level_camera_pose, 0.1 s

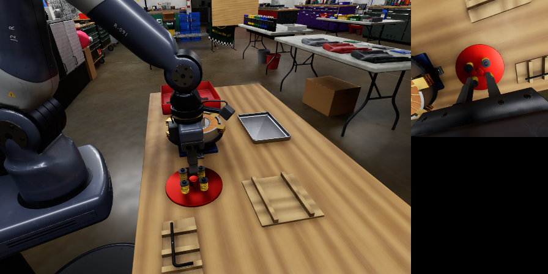R -44 337 450, 1 100 0, 17 0 -99, 29. Base. Camera 1228, -2 51 86, 100 4 0
R489584363501600500517500401029 B500500500

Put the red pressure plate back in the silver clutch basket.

R489590363501600500517500401029
